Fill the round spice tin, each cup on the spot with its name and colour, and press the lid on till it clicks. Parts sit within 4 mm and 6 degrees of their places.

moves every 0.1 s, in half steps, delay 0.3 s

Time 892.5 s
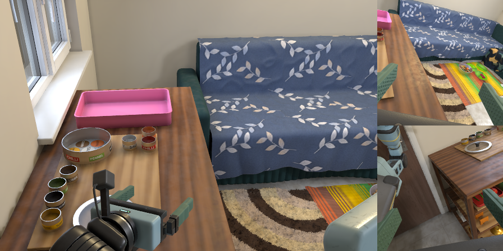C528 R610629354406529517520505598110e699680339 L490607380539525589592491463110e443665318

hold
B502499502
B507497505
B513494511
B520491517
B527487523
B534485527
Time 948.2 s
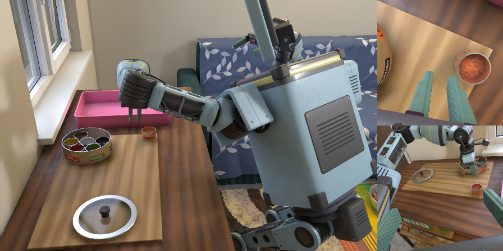C528 R558605606424530443441505581110e639652661 L449673574492599509597505524020e465602494

L555522515492536493500
L549536513493532495500
L531542509495522498500
L511538503497510499500
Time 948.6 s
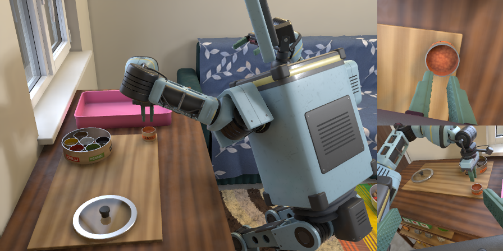C528 R558605606424530443441505581110e639652661 L461674578498600503600502497020e465600500

L500524500
hold
hold
hold
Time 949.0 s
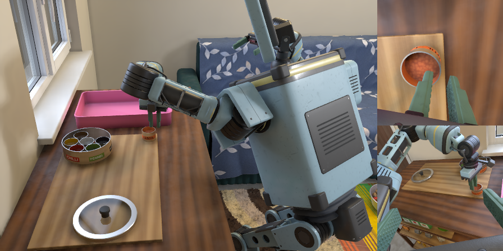C528 R558605606424530443441505581110e639652661 L467682579500600500598500483020e465601506

L497512499
L497524499
L497528499
L500522500
L500514500
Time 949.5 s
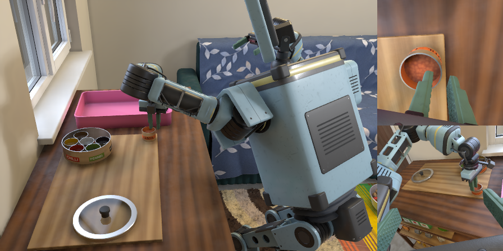C528 R558605606424530443441505581110e639652661 L466684579500600500599500483020e465602507

L500506500
L500502500
L500502500500500500480
hold
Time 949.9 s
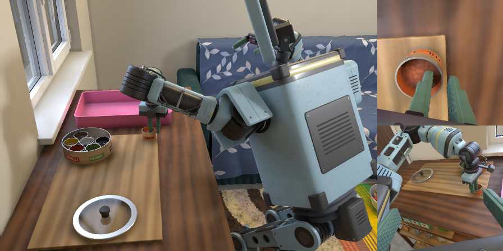C528 R558605606424530443441505581110e639652661 L466688579500600500599500483020e464603508

hold
hold
hold
hold
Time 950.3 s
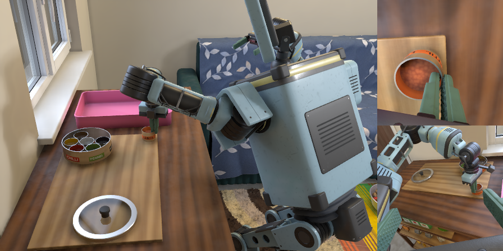C528 R558605606424530443441505581110e639652661 L466689579500600500599500483004e464604508

L500484500e498502492
L497464499
L487442496
L471428492
L451430487
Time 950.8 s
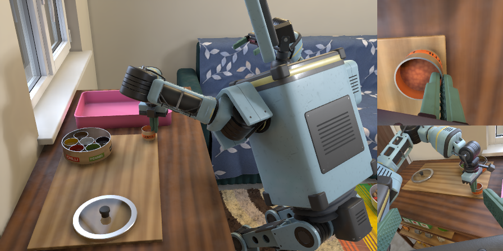C528 R558605606424530443441506581110e639652661 L466686579500600500599500483004e464604508

L431440484
L418458479
L409474479
L405488477
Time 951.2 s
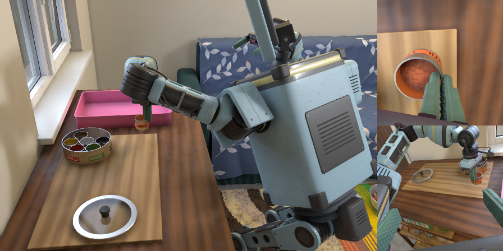C528 R558605606424530443441505581110e639652661 L458672577500600500599500483004e465600503

L403496478e492522502
L403500478501500502500e492522506
L405502477
L412508482
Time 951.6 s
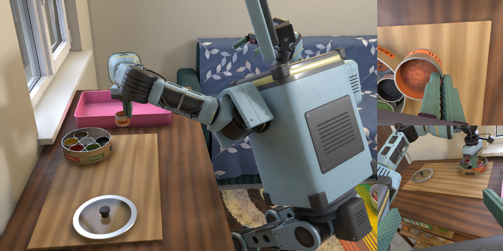C528 R558605606424530443441505581110e639652661 L439667572501600500599499483004e465601500

L425516485
L450522490
L475524495
L492516497
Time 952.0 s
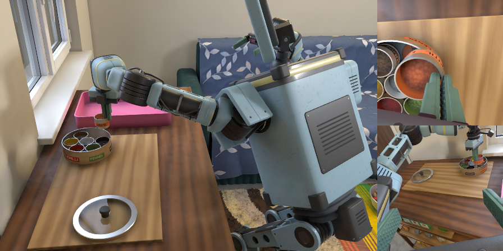C528 R558605606424530443441505581110e639652661 L419669567500600500599500483004e463606504

hold
hold
hold
L501510502
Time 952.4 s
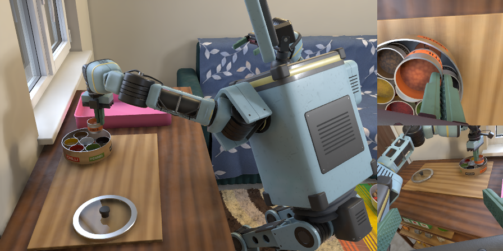C528 R558605606424530443441505581110e639652661 L414673566500600500599500483004e462608507

L501522502
L501536502
L500544500502500499500
L500546500
L500542500
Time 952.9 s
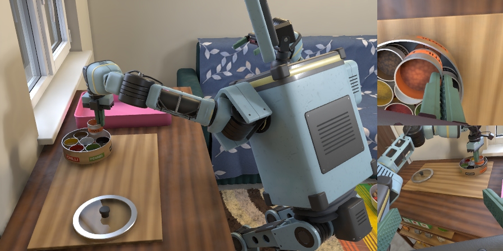C528 R558605606424530443441505581110e639652661 L414675566500600499599500483004e462609507

L501532502
L501522502
L500512500
L500506500500500500510
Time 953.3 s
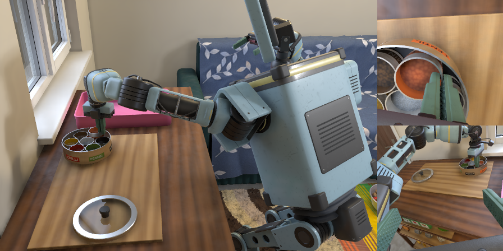C528 R558605606424530443441505581110e639652661 L414684566500600500599500483004e461613507

L500502500500500500506
hold
L500500500
hold
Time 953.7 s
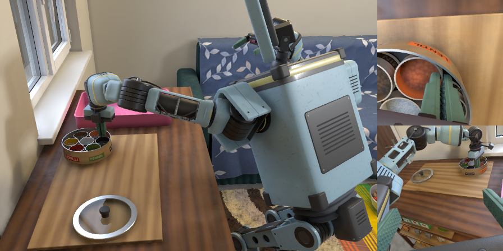C528 R558605606424530443441505581110e639652661 L414688566500600500599500483006e461614508

hold
L500482500
L501462497500500500503
L503440485501498502500e503482471
L509430464501494502505
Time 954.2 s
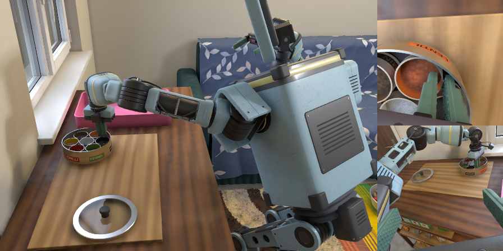C528 R558605606424530443441506581110e639652661 L414686566500600500599500483009e461613508

L513442437501484502500
L517466419504474503503
L517486419505466504500
L515496427505464504504
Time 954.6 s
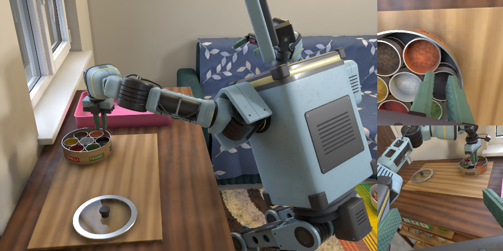C528 R558605607424530443441506581110e639652661 L415675561499600501599501486017e462610502

L513498433505464504500
L515500432505464504503
L515500432505464504500
L515500432505464504504
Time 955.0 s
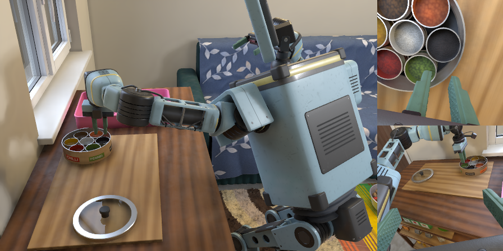C528 R558605606424530443441505581110e639652661 L419672545495600504599504511024e465611481

L513500433505466506500
L515502432505466506504
L514500430505464504500
L514500430505464504503e531584464
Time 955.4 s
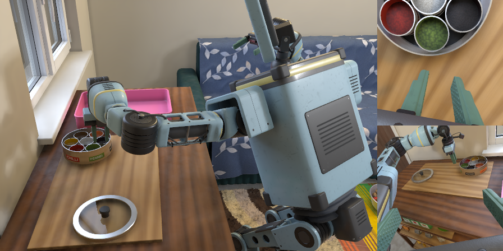C528 R558605606424530443441505581110e639652661 L422672530490599506593507537031e469622464

L514500430505464504500e534574469
L514500430505464504504
L513500433505466504500e535550476
L515502432505466504503e540534468
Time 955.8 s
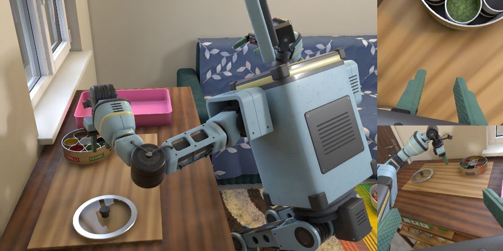C528 R558605606424530443441505581110e639652661 L426672514483598507577508563038e477647452

L514500430505464504500e543524465
L515500432505464504504e543516465
L515500432505464504500e544508464
L515500432505464504503e548504462
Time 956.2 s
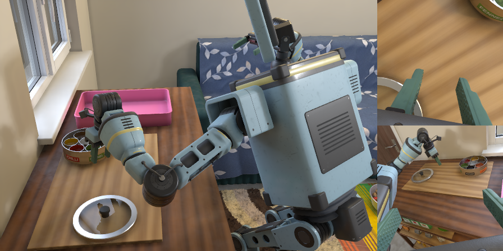C528 R558605606424530443441506581110e639652661 L429672501478597507560508579045e484655448

L515500432505466504500e550498461
L515500432505466504500e551494463
L515500432505464506500e555490463
L515500432505464506500e556488465
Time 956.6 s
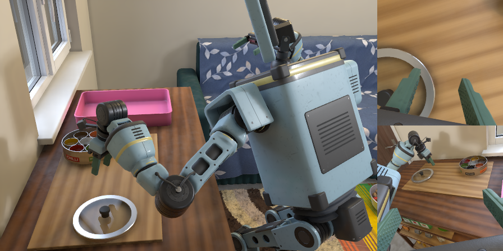C528 R558605606424530443441505581110e639652661 L432672486473596504536506593052e494657440

L516504429506464504500e559484466
L516510429506466504503e563480466
L513530437505472504500e562494473
L511550452502478504500e553514484
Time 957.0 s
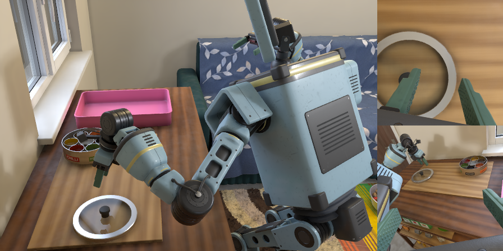C528 R558606606424530443441506581110e639652661 L435672471468595500511503599052e505656431

L506550472501486502500
L502538490501494502500
L500520500
hold
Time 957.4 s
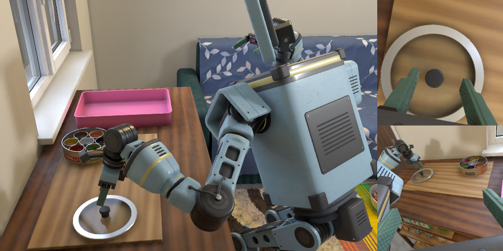C528 R558605606424530443441505581110e639652661 L438679459466594496491501600055e518655426

L500502500
hold
hold
hold
L500518500
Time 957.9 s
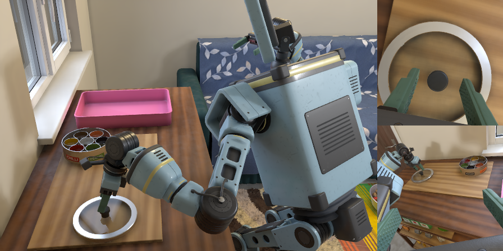C528 R558605606424530443441505581110e639652661 L438683459466594496490500599055e520657426

L502536499
L502540499
L501534502
L500522500
L500512500
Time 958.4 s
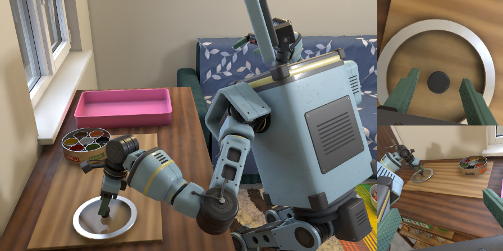C528 R558605606424530443441505581110e639652661 L438687459466594496490500599055e522658426

hold
hold
L500500500500500500460
L500500500500500500460
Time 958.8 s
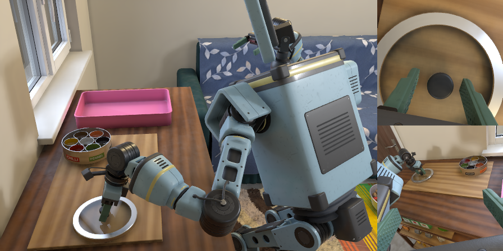C528 R558605606424530443441505581110e639652661 L438692459466594496490500599055e523659426

L500500500500500500460
L500500500500500500460
hold
hold
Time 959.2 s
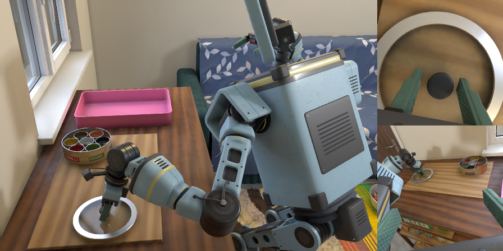C528 R558605606424530443441505581110e639652661 L439692459466594496490500599040e523659426

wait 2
L500480500
L498458505
L493434522
L484420539
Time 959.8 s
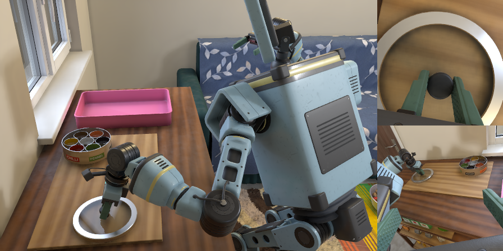C528 R558605606424530443441505581110e639652661 L439692459466594496490500599031e523659426

L475424565500504500500
L467440584
L463458595500506500500
L461470600500506500500
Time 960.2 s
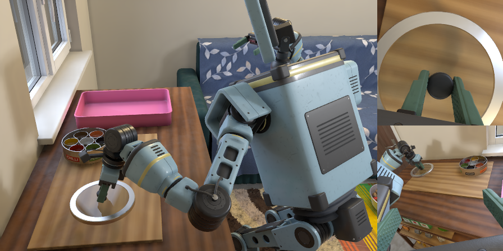C528 R558605606424530443441505581110e639652661 L436677465466594496490500599031e516655427

L460482601500506500500
L457488605500508500500
L459494604502508499500
L460496606502506499500
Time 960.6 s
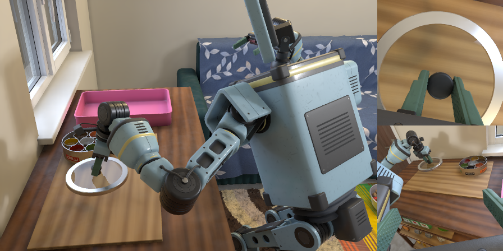C528 R558605606424530443441505581110e639652661 L428669485466594498494500600031e498648434

L460498606501506502500
L460498606501506502500
L459498604500508500500
L459498604500508500500
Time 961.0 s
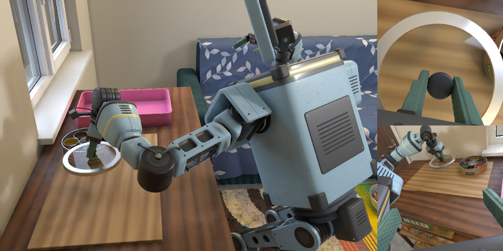C528 R558605606424530443441505581110e639652661 L419668508467594500499500600031e481639446

L459500604501506502500
L459500604501506502500
L460502601503506501500e465474594
L465508590502504499500e473488588
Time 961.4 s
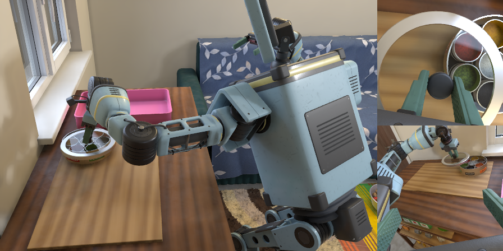C528 R558605606424530443441505581110e639652661 L410668530466594501504500600031e469629463

L475518562
L485518537
L494512514
hold
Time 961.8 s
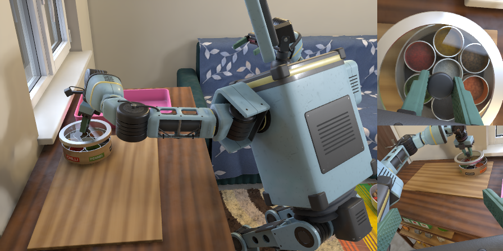C528 R558605607424530443441505581110e639652661 L402669550467594502507500600031e462623482

hold
hold
L498510501
L498522501
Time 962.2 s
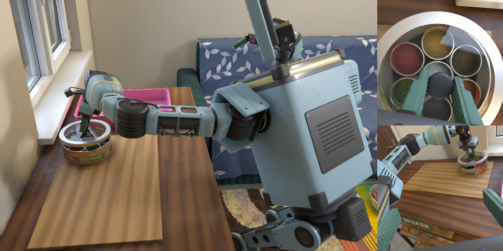C528 R558605606424530443441505581110e639652661 L400672553466594502507500600031e461623487

L500528500
L502526499
L500520500
L500516500
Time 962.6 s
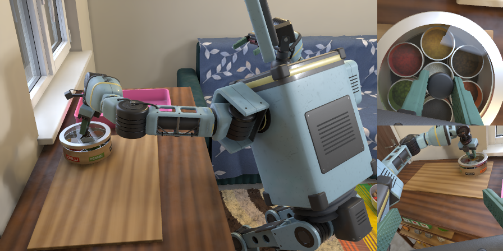C528 R558605606424530443441505581110e639652661 L400675553466594503507500600031e460624488

L500512500
L500510500
hold
hold
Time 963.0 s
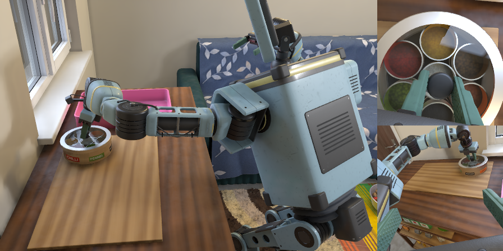C528 R558605606424530443441505581110e639652661 L400679553466594503507500600031e460625487

L500502500500500500500
hold
hold
L500510500
L500518500
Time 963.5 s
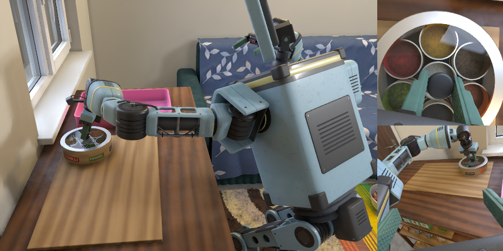C528 R558605606424530443441505581110e639652661 L400680553466594502507500600031e460625487

L500524500
L499532498
L499536498
L499538498
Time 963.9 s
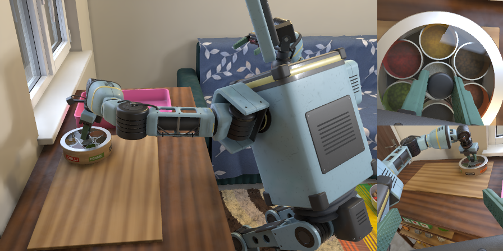C528 R558605606424530443441505581110e639652661 L400680553465594502507500600031e460625488

hold
hold
L499524498
L499510498
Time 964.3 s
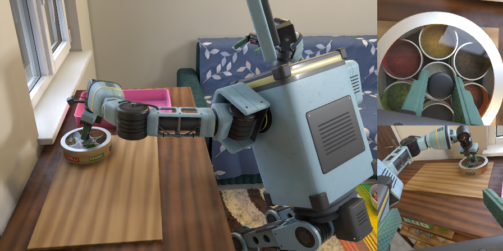C528 R559605606424530443441505581110e639652661 L400680553464593503507500600031e460625487

L499500498
L499494498
L499492498
hold
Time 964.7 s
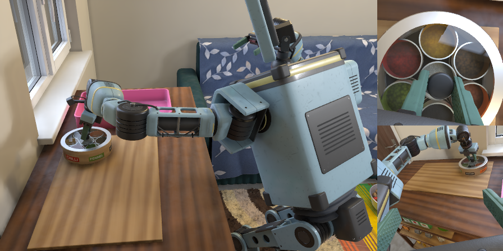C528 R558606606424530443441505581110e639652661 L400680553465594503507500600031e460625487

L500492500
hold
hold
L501496502
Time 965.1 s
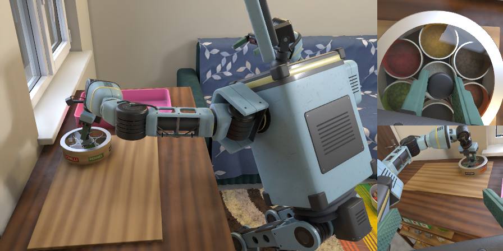C528 R558605606424530443441505581110e639652661 L400680553466594503508500600031e460625487

L501500502500500500517
hold
hold
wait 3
L499498498498500501508
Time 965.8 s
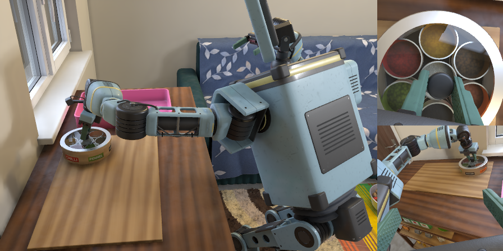C528 R558605606424530443441505581110e639652661 L400680553466594503507500600031e460625487

L499484498
L502466499500500500519
L504440500e503490496
L509418495500500500520e503484496
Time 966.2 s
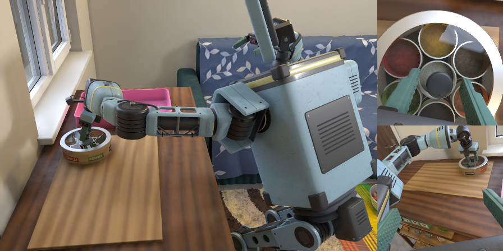C528 R558605606424530443441505581110e639652661 L400680553466594503508500600056e460625488

L524410490e505478488
L541412484e507480478
L556430478
L562448475
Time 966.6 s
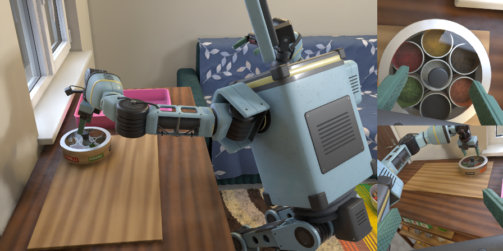C528 R558605606424530443441506581110e639652661 L401668553466594503507500600089e461622487

L550468479
L534484487
L518496495
L506500499
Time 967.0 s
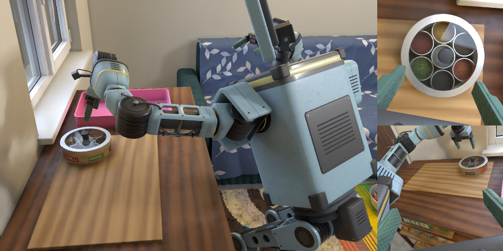C528 R558605606424530443441505581110e639652661 L412652549466594503507500600090e463619480

hold
hold
hold
hold
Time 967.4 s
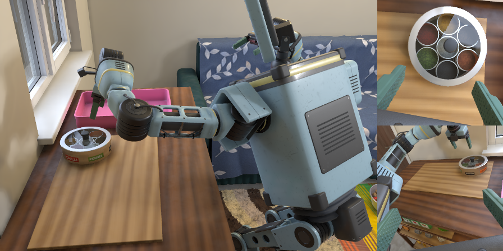C528 R558605606424530443441506581110e639652661 L417650547466594503507500600090e464619478

hold
hold
hold
hold
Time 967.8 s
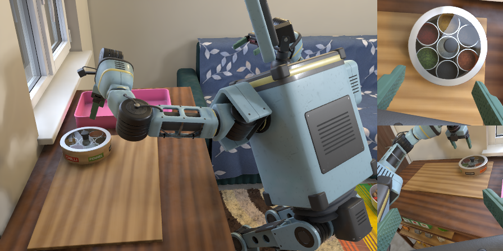C528 R558605606424530443441505581110e639652661 L417650547466594503507500600090e464619478

hold
hold
hold
hold
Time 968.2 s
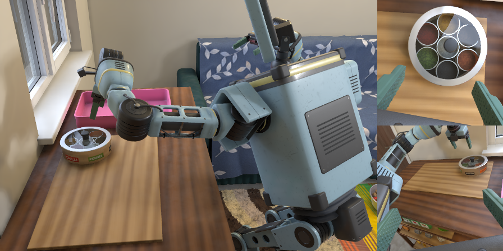C528 R558605606424530443441505581110e639652661 L417650547466594503507500600090e464619478

done
